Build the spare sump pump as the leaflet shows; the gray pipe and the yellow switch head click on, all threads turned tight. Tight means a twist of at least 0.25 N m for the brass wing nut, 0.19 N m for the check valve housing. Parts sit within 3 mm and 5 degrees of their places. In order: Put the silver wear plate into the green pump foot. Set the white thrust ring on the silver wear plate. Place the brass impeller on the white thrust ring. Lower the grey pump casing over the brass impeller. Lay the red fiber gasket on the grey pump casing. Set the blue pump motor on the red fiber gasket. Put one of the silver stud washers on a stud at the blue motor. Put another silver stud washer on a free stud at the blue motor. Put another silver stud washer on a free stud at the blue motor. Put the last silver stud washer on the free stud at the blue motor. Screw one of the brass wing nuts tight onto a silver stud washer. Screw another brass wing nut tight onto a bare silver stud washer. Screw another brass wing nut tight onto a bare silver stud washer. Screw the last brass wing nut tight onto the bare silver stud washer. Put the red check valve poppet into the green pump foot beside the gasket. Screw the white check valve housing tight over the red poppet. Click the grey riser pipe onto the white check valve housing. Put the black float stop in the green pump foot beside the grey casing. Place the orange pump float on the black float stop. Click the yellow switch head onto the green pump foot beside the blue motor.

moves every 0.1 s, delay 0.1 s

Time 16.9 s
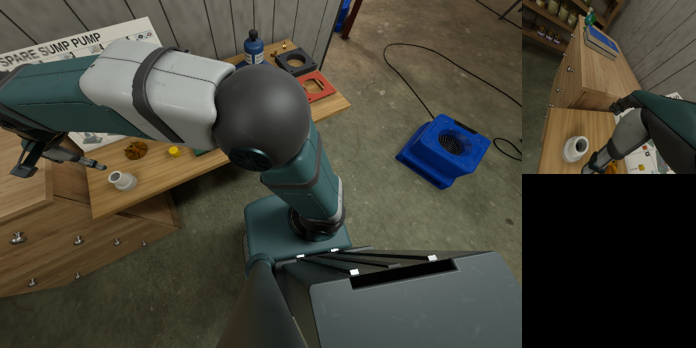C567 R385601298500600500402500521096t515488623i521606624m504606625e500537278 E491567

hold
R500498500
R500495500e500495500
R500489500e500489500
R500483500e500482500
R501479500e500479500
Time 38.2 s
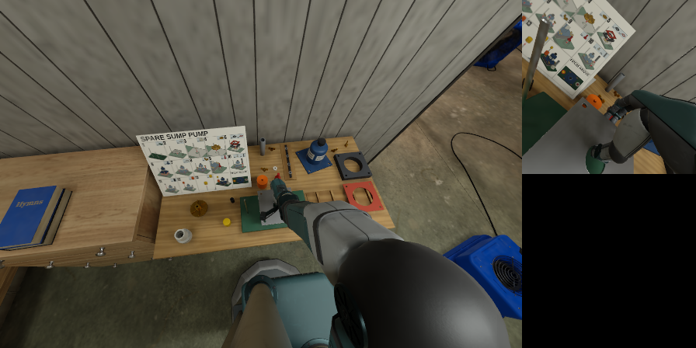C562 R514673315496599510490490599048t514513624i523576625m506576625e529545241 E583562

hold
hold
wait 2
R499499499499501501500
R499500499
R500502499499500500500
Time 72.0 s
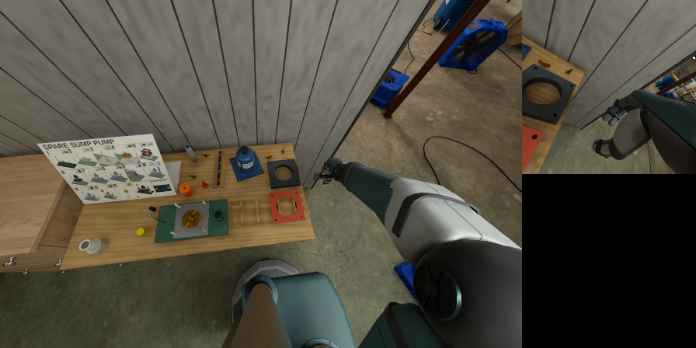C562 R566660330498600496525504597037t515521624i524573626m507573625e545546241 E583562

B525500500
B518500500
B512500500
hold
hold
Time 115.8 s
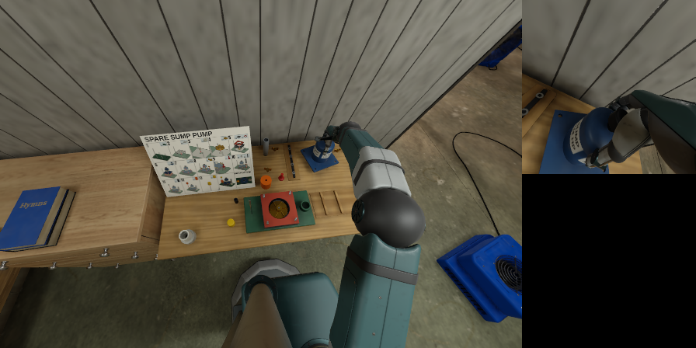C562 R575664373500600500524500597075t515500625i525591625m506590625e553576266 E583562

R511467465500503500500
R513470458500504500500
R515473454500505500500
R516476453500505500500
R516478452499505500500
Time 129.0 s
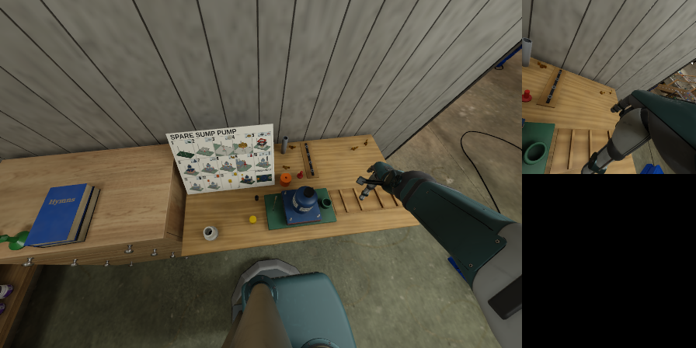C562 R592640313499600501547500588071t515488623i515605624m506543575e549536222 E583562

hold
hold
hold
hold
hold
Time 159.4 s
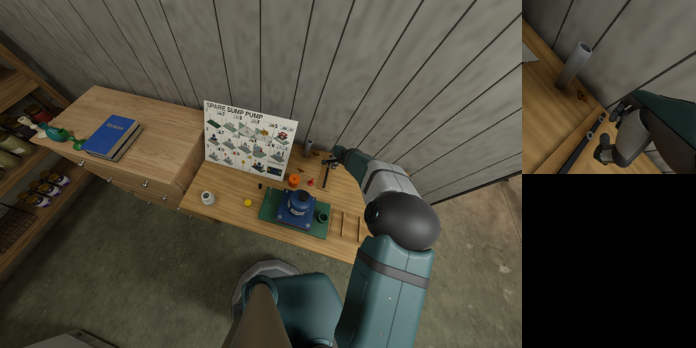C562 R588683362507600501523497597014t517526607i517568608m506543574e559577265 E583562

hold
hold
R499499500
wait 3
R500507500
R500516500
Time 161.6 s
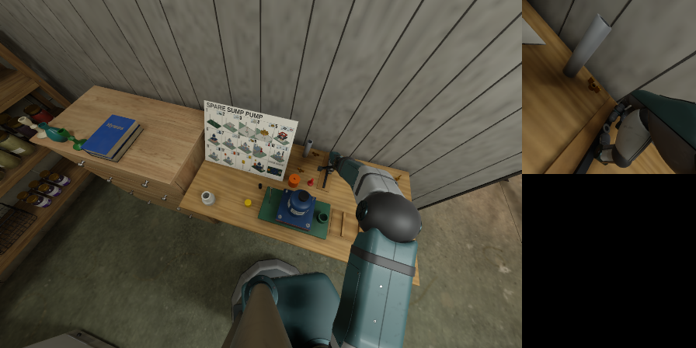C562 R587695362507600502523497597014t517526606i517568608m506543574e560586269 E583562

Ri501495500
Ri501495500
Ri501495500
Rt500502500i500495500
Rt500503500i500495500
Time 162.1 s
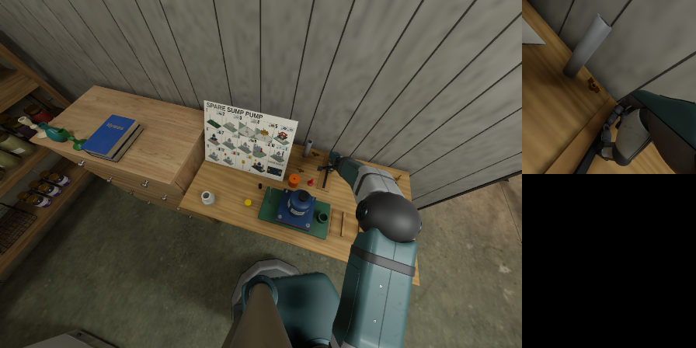C562 R587695362507600501523497597005t517531606i519560608m506543574e560586269 E583562

Rt500504500i500496500
Rt501500499i500499499
Rt501501498i501498498m500500497
hold
Rt500503500i500497500m500500497
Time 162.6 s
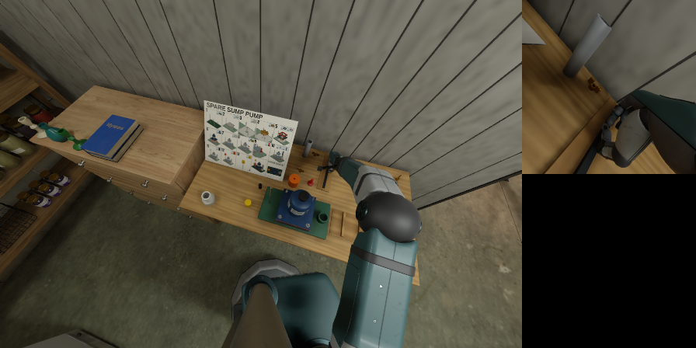C562 R587696362507600501523497597003t517532606i519557607m506543573e560586269 E583562

Rm500500497
hold
hold
R500497499t501503498i501497498m500500498
R500494499t501505497i501495497m500500497
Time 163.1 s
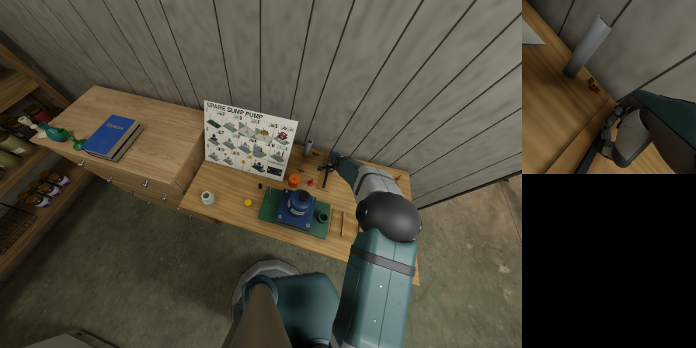C562 R587695362507600502523497597002t517533607i518557608m507543569e560585269 E583562

R497491499m500500497
R492490498500499500500t500506497i501493497m500500497
R480490496500497500500
R469490493500495500500m500501498
R459488491500494500500
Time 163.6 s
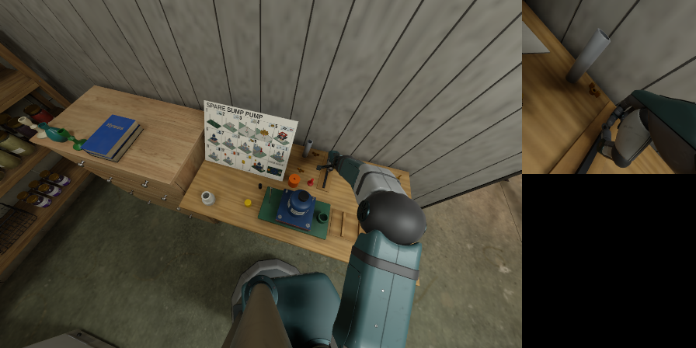C562 R583692361507600502522497598002t518533607i518557609m507544565e558581268 E583562

R452486489500493500500
R448486488500492500500
R447486488500491500500
R450487489499492500500
R454488490499493500500
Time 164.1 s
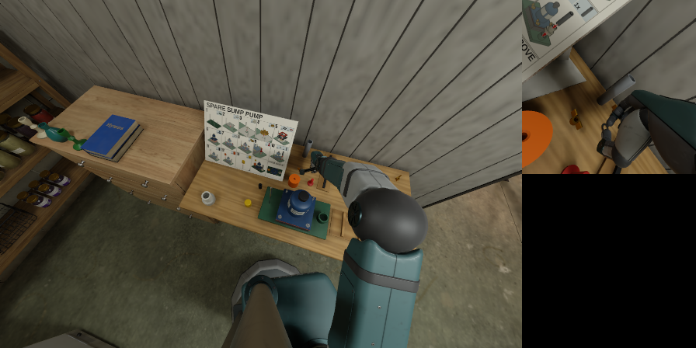C562 R560685355507600503508496600003t517533607i518557609m507545564e547570264 E583562

R464491492500494500500
R475494495500496500500
R487496498
R495499499
hold
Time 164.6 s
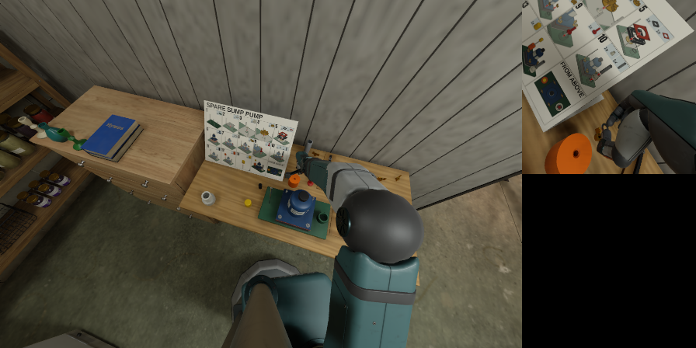C562 R544681352507600503499497600003t517533607i518557609m507545564e540564261 E583562

hold
R499500500500500500500
B500500492
B500500477
R502500499 B500500459
B500500445
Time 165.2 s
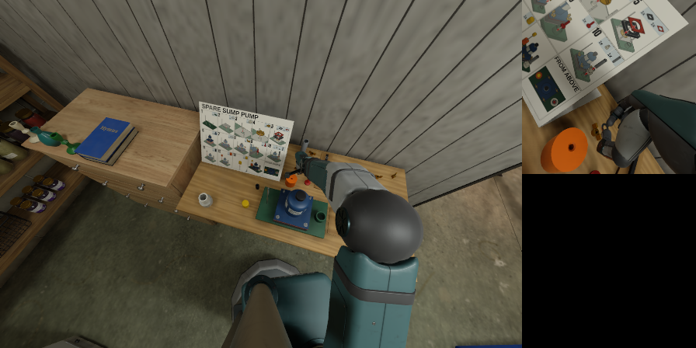C562 R544681352506600503499497600003t517533607i518557609m507545564e539564262 E583562

B500500434
R501499500 B500500429
B500500427
B500500431
B500500438
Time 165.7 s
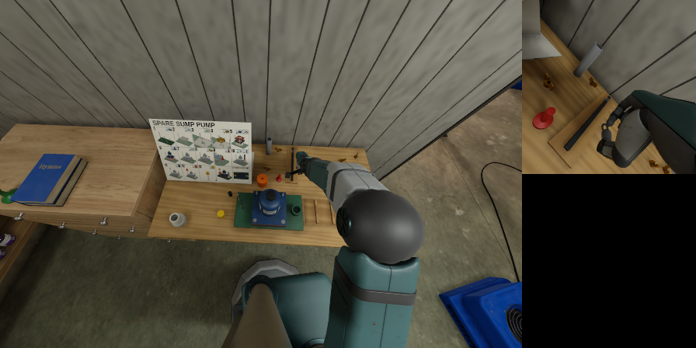C562 R545681351506600503499497600003t517533607i518557609m507545564e539564262 E583562

B500500449
R499500500 B500500464
B500500481
R499500500 B504500494
R499500500 B514500500
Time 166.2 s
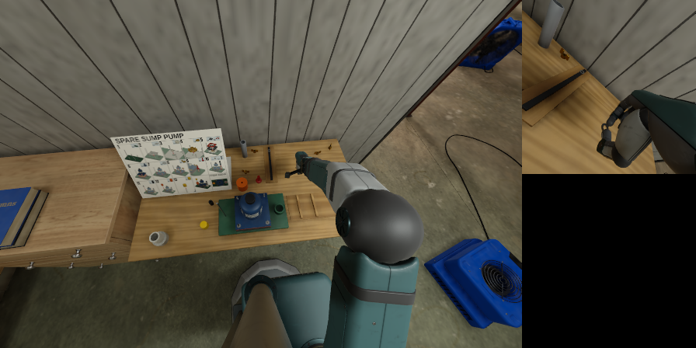C562 R544681352506600503499497600003t517533607i518557609m507545564e540564261 E583562

B528500501
B541500501
B552500500
B560500500
B564500500
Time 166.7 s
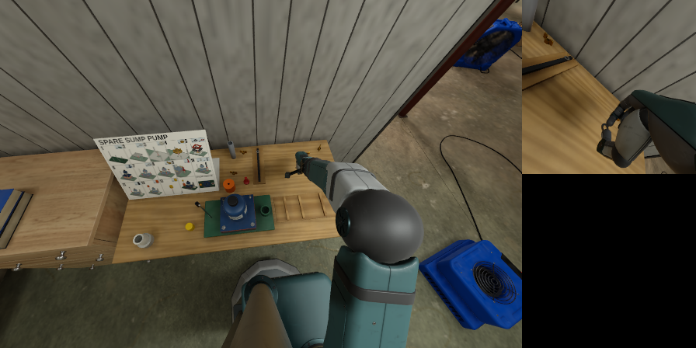C562 R544681352506600503499497600003t517533607i518557609m507545564e538564261 E583562

B565500500
B563500500
B557500500
B548500499
B536500499
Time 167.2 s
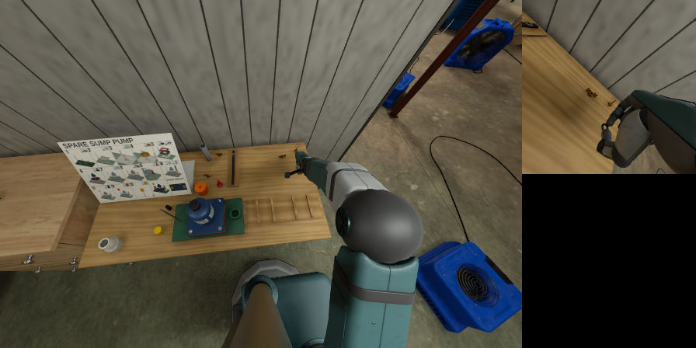C562 R544681352506600503499497600003t517533607i518557609m507545564e537564261 E583562

R498499499 B523500500
Ri502493495m500501499 B510500502
B502500510
Rt500505498 B499500525
R499500500 B499500542
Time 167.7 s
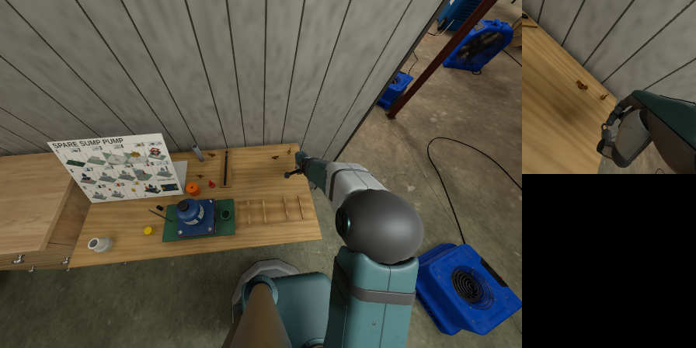C562 R544681352506600503499497600003t517533607i519557608m507545563e541564261 E583562

B500500556
R499500500 B500500566
B500500572
B500500573
B500500569
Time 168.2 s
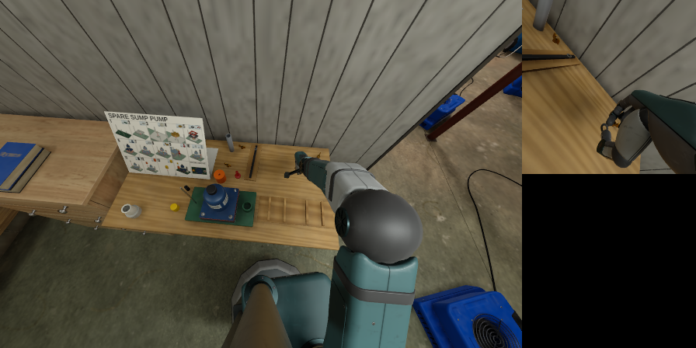C562 R543681352506600503499497600003t517532608i520556607m507546563e542564261 E583562

Rt500506496i500494498 B500500561
B500500550
B500500535
R501500500 B500500518
hold
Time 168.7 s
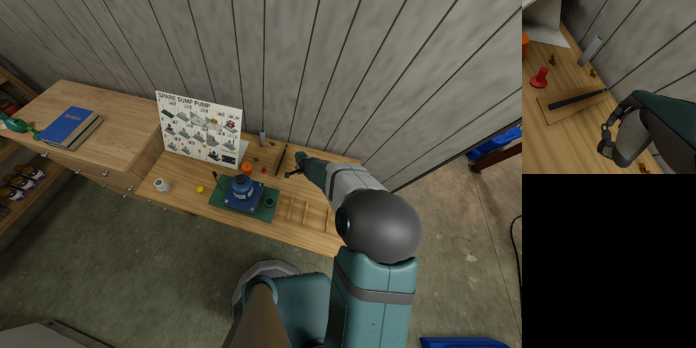C562 R544681352506600503499497600003t517533607i518557608m507546563e541564261 E583562

R501500499
hold
hold
R500499500
hold
hold
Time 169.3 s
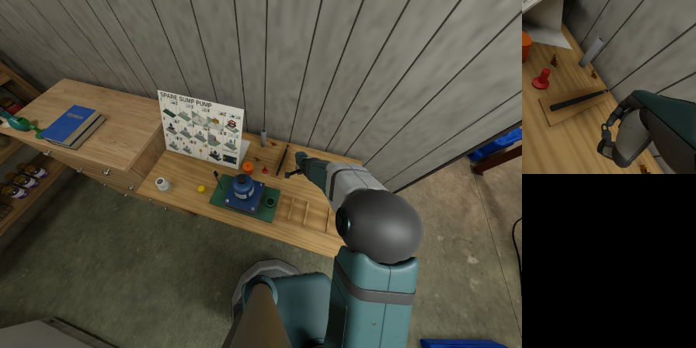C562 R544681351506600503499497600003t517533607i518557608m507545563e540564261 E583562

R497494498500499500500
R492488496
R483481491500497500500
R475478487500496500500
R466481483500494500500
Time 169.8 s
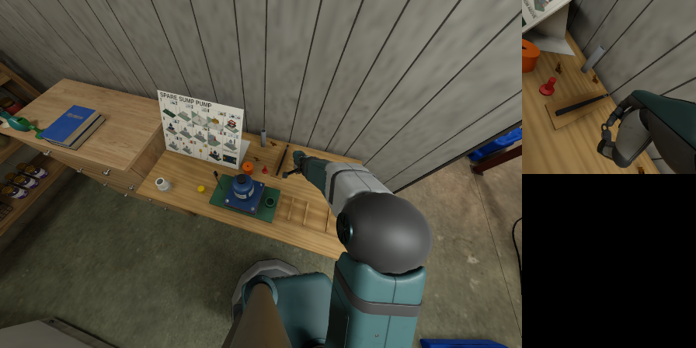C562 R539675349506600504496497600003t517533607i518557608m507546563e539561259 E583562

R458487479500492500500
R454494477500491500500
R453498477499491500500
R453500477499491500500
R454500478500491500500
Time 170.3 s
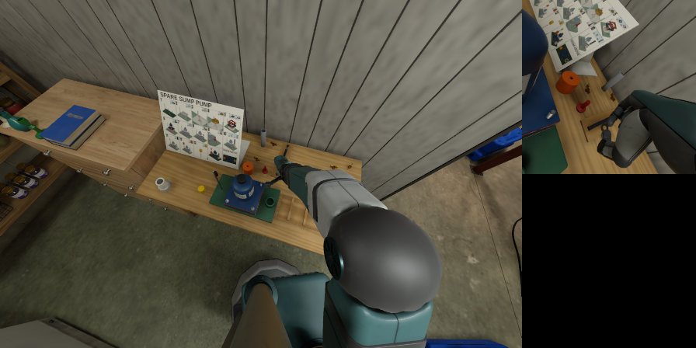C562 R518671338506600504482497598003t517533607i518557608m507546563e530553251 E583562

R460502480500492500500
R467504484500494500500
R479509490500496501500
R488512495500498500500
R495509498
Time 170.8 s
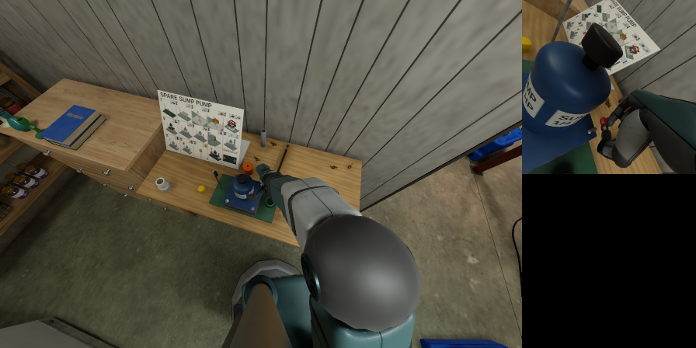C562 R503673330505600505471496596003t517533607i518557608m507546563e523551249 E583562

hold
hold
hold
R499502501
R499504501500500500500
R499505501
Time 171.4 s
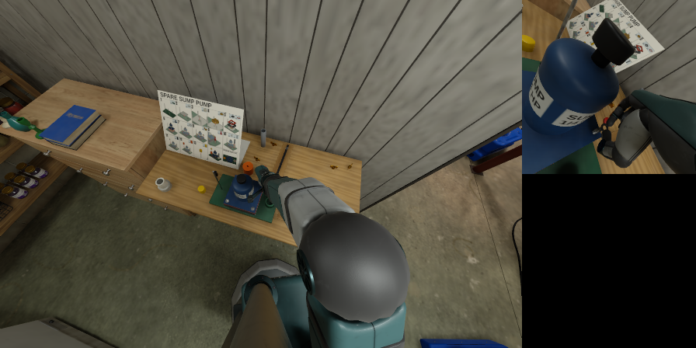C562 R501675330505600505470497595003t517533607i518557608m507546563e522553250 E583562

R500504500
R500504500
R500504499
R500503499
R500503499
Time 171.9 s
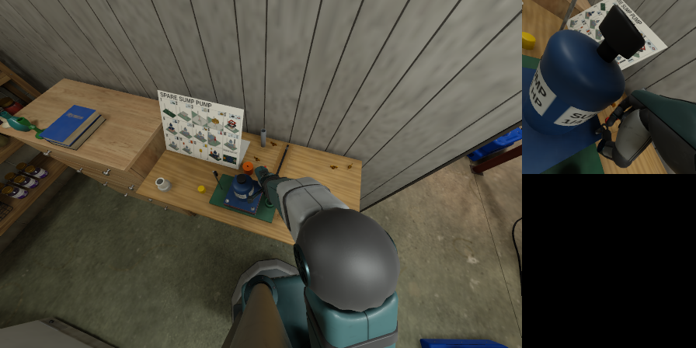C562 R501677331505600505470497595003t517533607i518557608m507546563e522554251 E583562

R500503500
R500503500
R500503500
hold
hold
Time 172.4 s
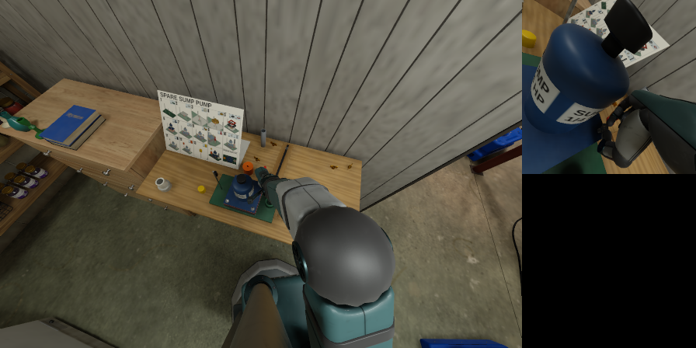C562 R501679330505600505470497595003t517533607i518557609m507546563e522555252 E583562

hold
R500504500
R500508500t501504498i501495497
R500507499t500501499i500498499
Rt500499500i500501500
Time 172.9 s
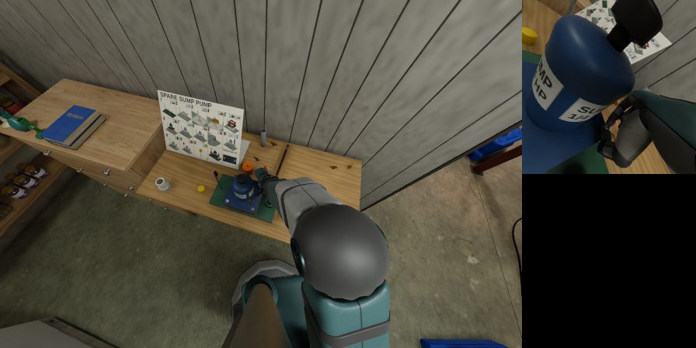C562 R501681331505600505470497595003t517533607i518557609m507546563e522556253 E583562

Rt500496501i500503500
Rt500494501i499506500
Rt500496500i499508500m500499505
Ri499506499m500498507
Rt501500499i500503499m500498507
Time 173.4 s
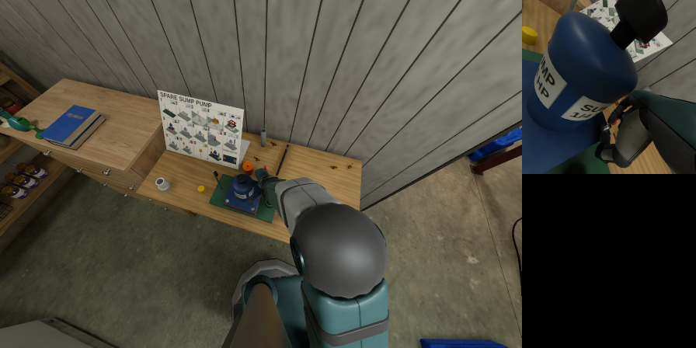C562 R501681330505600505470497595011t516528607i517564608m507545566e522556253 E583562

Rm500500506
Rm500500504
Rm500500503
hold
R500500500
R500499500t500498500i500502500
R500492500
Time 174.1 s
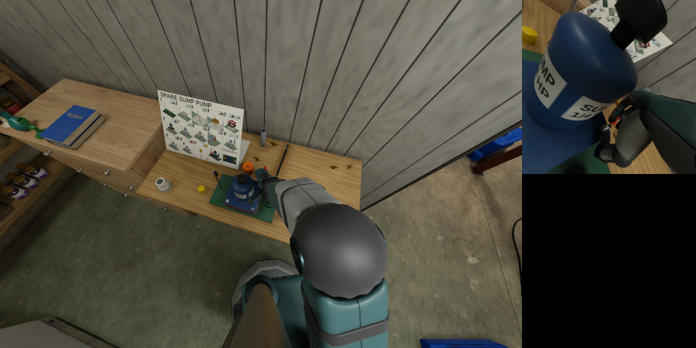C562 R501681330505600505470497595012t517528607i518566608m507543574e522556253 E583562

R501484501t500499500
R503479504500501500500
R505480509500502500500
R512487521500503500500
R519495533500505500500
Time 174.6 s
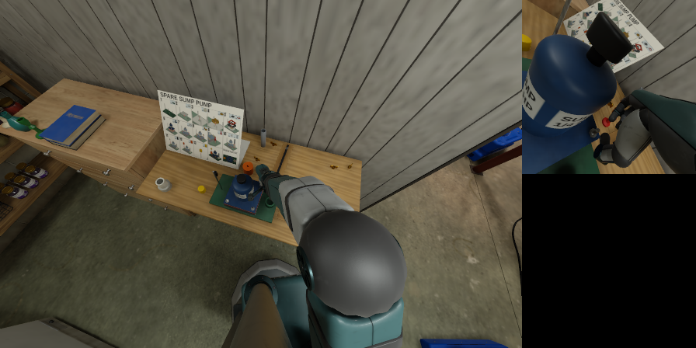C562 R502674332505600505471497596014t517526607i518568608m507543574e523553250 E583562

R525500542500506500500
R528500547500506500500
R529499549500506500500
R530500549500506500500
R530500549501506500500
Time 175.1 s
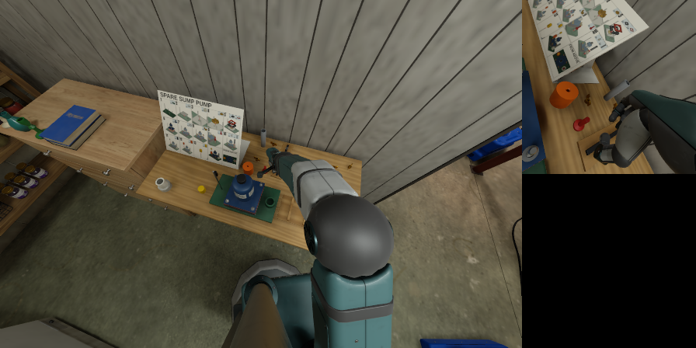C562 R514673353505600504481497598014t517526607i518568608m507543574e528561259 E583562

R530500550501505500500
R530501550501505500500
R529505548501504500500
R526514543501504500500
R522522536501503500500
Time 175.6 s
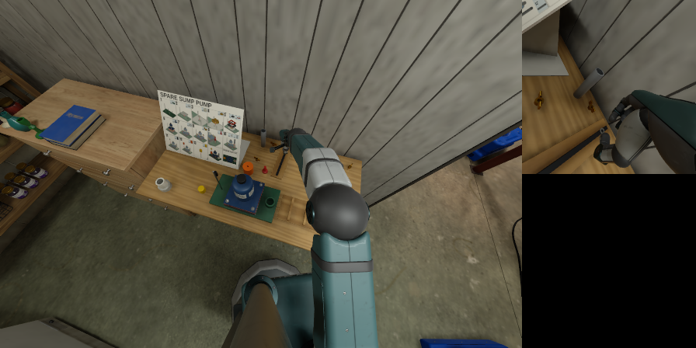C562 R529674379506600503490498600014t517526607i518568608m507543574e534580271 E583562

R516523525501502500500
R509518515
R504510506
R502504502501500500500
hold
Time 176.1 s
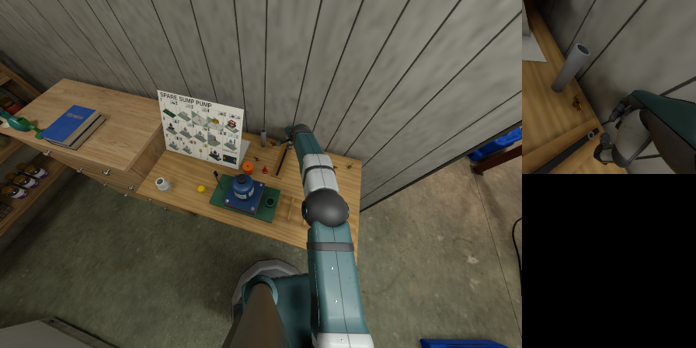C562 R536683390506600503494497600014t517526607i518568608m507543574e537601277 E583562

hold
R500507499
R500514499
R500522500
R500524501
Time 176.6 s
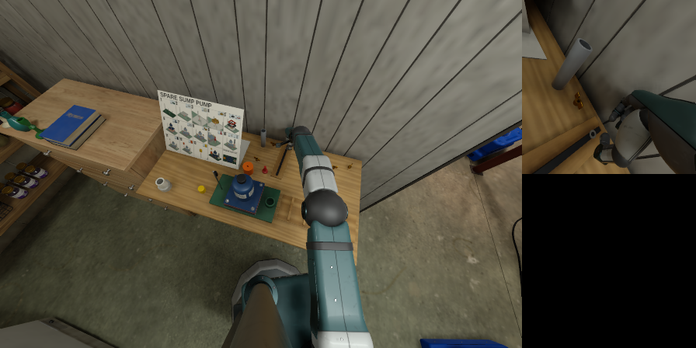C562 R536686390506600503494497600014t517526607i518568608m507543574e537603277 E583562

R500523500
R500517500
R500509499
hold
hold
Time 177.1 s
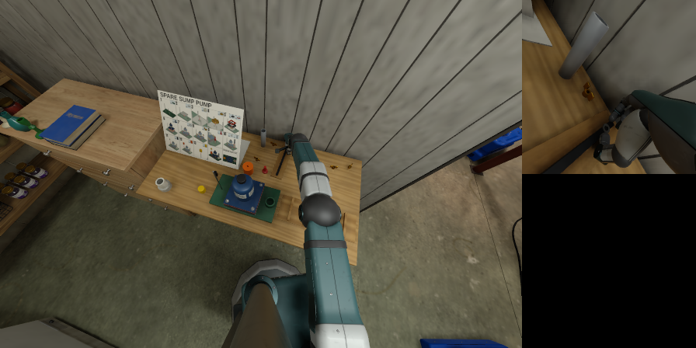C562 R536695390506600503494497600014t517526607i518568608m507543574e537611278 E583562

Rt500505500i500495500
hold
Ri500495500
Ri500495500
Rt500501500i500495500
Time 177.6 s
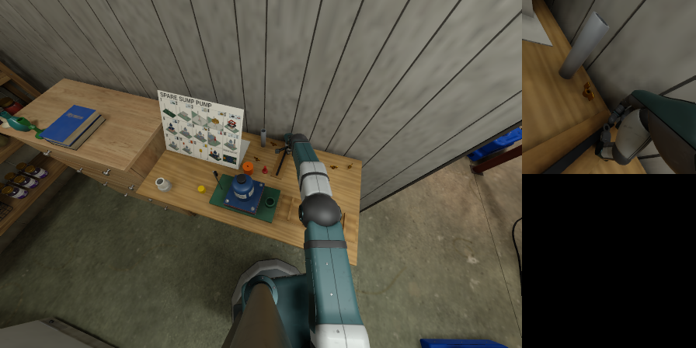C562 R536695390506600504494497600007t517531607i518563608m507543574e537611278 E583562

Rt500502500i500495500
Rt500503500i500495500
Rt500503500i500495500
R500500500t500500499i500499499
Rt501501498i501498498m500500498
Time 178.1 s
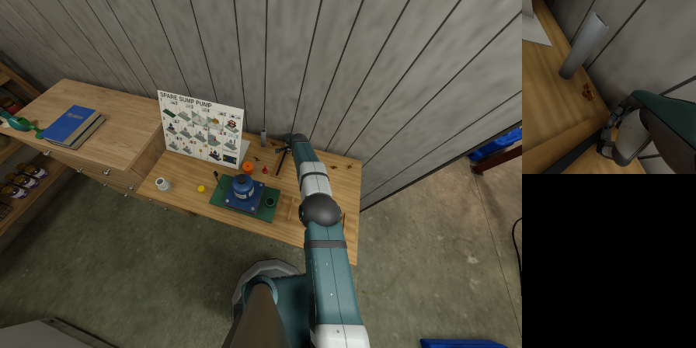C562 R536695390506600504494497600003t517533607i518558609m507543574e537611278 E583562

Rm500500497
Rt500503499i500496499m500500497
Ri500496499m500500497
Rm500500497
hold
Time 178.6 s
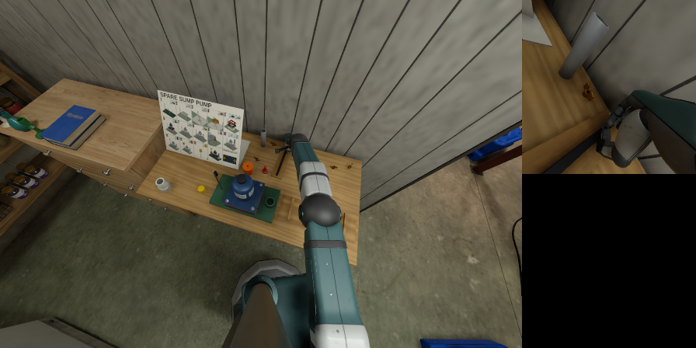C562 R536695391506600504494497600003t518533607i518557609m507543570e537611278 E583562

R500500500t500504498i501496498m500501498
R500496500t500506497i501494497m500500497
R500492499m500500497
R501488498m500500497
R502487496t500504498i501495498m500501498
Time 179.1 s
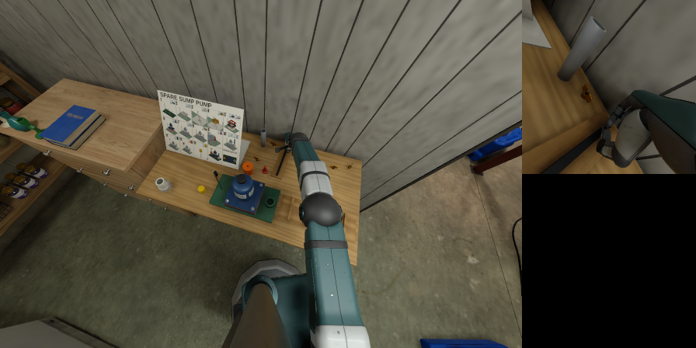C562 R536693390506600504494497600003t518533607i518558609m507544566e537609278 E583562

R506479491500501500500t500503498i501496498m500501500
R509471485m500500502
R514464475500501499500
R519464467500501498500
R524469460499502498500i501495497
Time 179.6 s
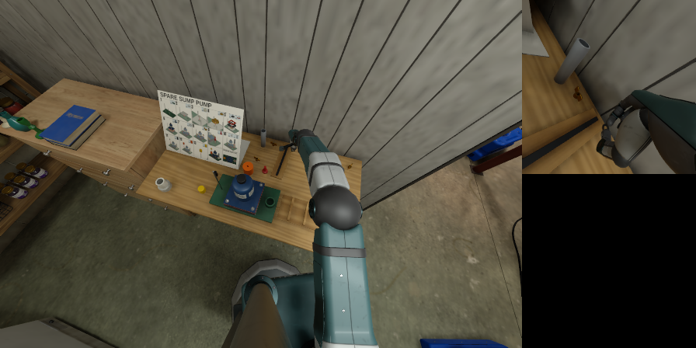C562 R541680382507600504495496600003t518533607i519558609m507544566e538591274 E583562

R526476456499502498500t500504498
R527481454499503498500t500505498i501494497m500500499
R527482453499503498500t500505497i501494496m500500498
R527483455499503498500t500506497i501493496m500501497
R525485460499503498500
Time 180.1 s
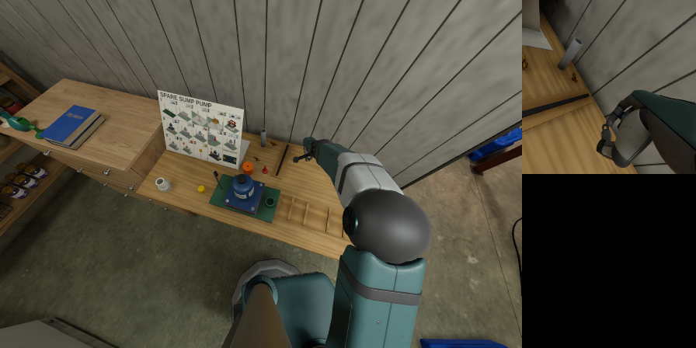C562 R553668360510599504499496600003t518533607i519557609m507544565e543565261 E583562

R520489469
R514493479499502499500
R507497489t500505497
Rt500503498i501495497
Rm500499502
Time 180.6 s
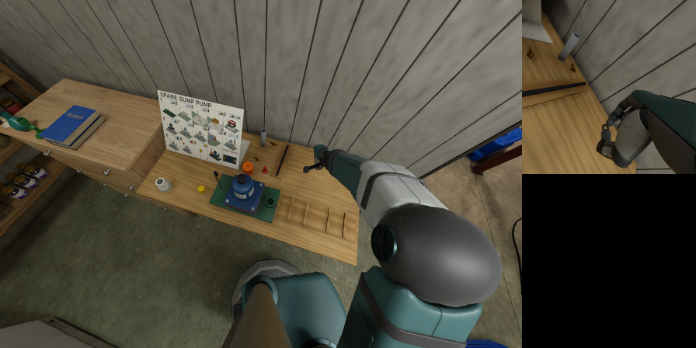C562 R561664348512599503502497600003t518533607i518557609m507545563e546554252 E583562

R501500500m500499503
hold
Ri501496498m500500502
R501500500
hold
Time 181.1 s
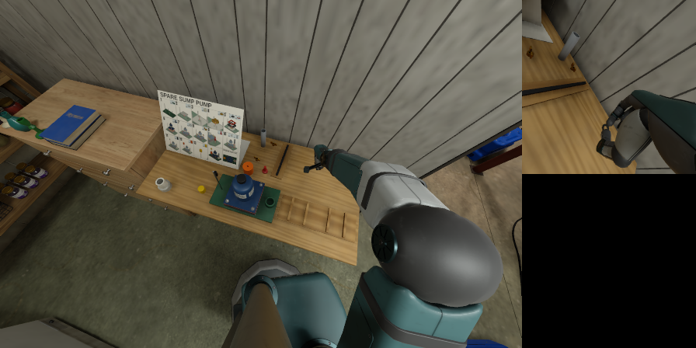C562 R561664348512599503502497600003t518533607i519557609m507544566e546554252 E583562

hold
hold
B500500496
B500500485
B500500468
R502500499 B500500452
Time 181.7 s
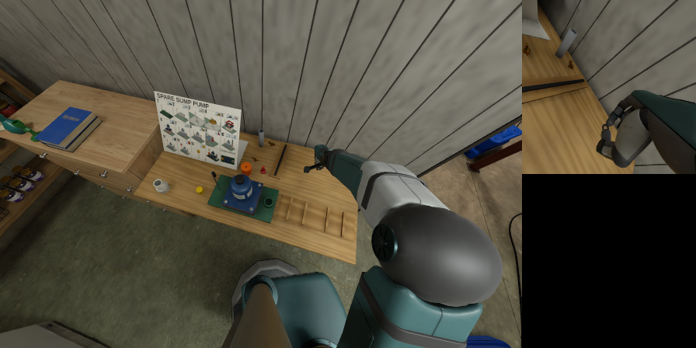C562 R561664348512599503502497600003t518533607i519557609m507544567e546554252 E583562

B500500440
B500500431
R500499500 B500500427
R501499500 B500500428
B500500433
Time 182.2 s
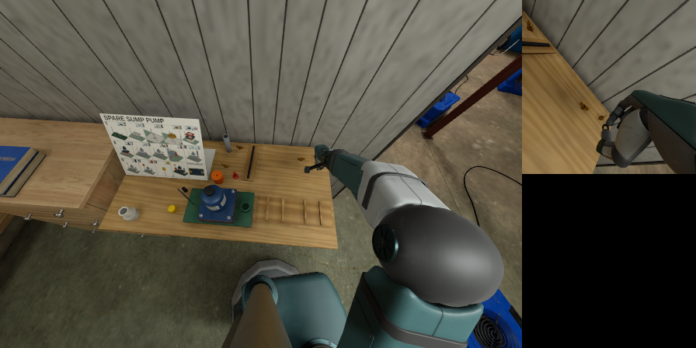C562 R562664348512599503503497600003t518533607i519557609m507544567e544554253 E583562

B500500442
B500500455
R499500500 B500500470
hold
R498500500 B496500498
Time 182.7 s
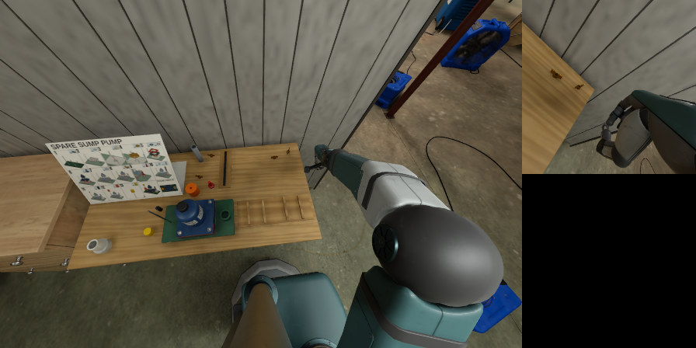C562 R561664348512599503503497600003t518533607i519557609m507544567e546554252 E583562

B489500502
B480500501
B472500500
B464500500
B457500499
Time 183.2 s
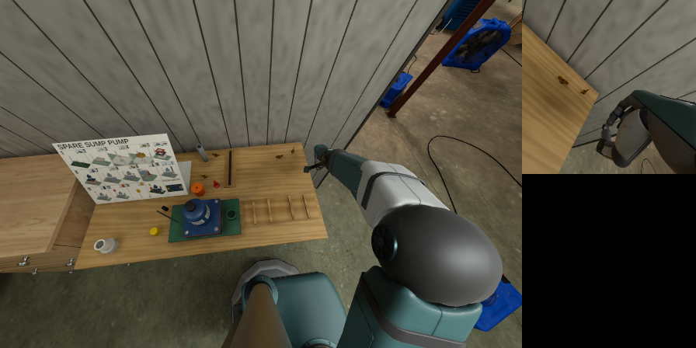C562 R561664348512599503502497600003t518533607i519557609m507544567e547555252 E583562

B451500499
B444500499
B439500500
B434500500
B431500500
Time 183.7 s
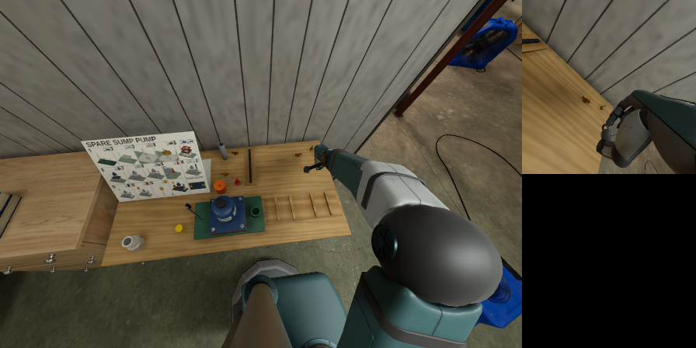C562 R561664348512599503502497600003t518533607i519557609m507544567e549554253 E583562

B427500499
B425500499
B424500499
B425500499
B426500499
